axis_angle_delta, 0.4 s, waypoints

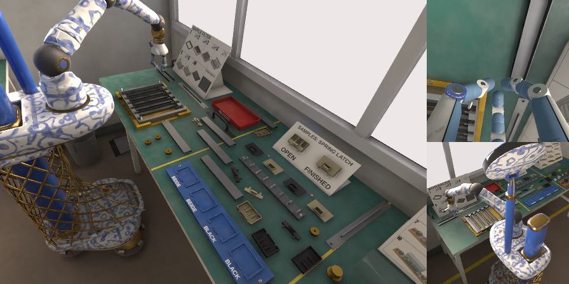R 565 280 70, -1 0 -100, 94 -33 -1, 12, tips 0 -14 147, 12 7 146, -12 7 147. Base. Camera 89 -990 677, 43 62 -66, 85 -53 6

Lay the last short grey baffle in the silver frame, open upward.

position: 3.2 8.4 -2.2; rotation: 0.02 -0.04 1.00 18.8; gripper: 1.2; thumb: 0.0 0.0 -0.1; index: 0.0 0.0 0.0; middle: 0.0 0.0 0.0
